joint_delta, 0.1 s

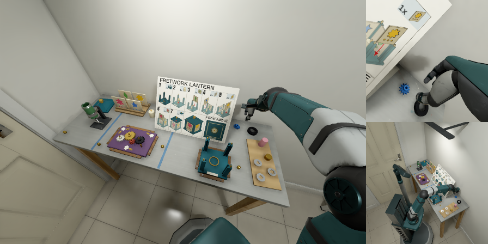R joints -42 27 86 31 0, 523 442 131, 0 -1 -100, 74 68 -1, 16, tips 15 25 124, 15 68 125, 6 44 74. Torso joints 473. Base. Head 56 49. Camera -17 238 622, 36 55 -76, 83 -55 0

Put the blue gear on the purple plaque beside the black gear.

R494555478462503499t500500500i500500500m500500500 E499500
